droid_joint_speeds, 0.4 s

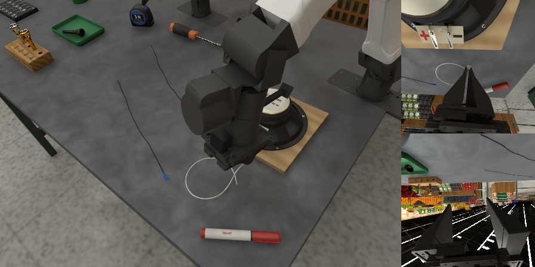R joints -10 -57 147 33 77 -18, 285 -313 144, 85 9 -52, -19 97 -14, 75. L joints 10 23 94 52 90 5, 423 235 42, 18 -2 -98, 8 100 -1, 6. Camera 675 442 515, -37 -52 -77, -73 67 -10

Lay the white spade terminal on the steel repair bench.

[0.00, 0.00, 0.00, 0.00, 0.00, 0.00, 0.00, -0.12, -0.04, 0.23, -0.24, -0.12, -0.63, 1.00]
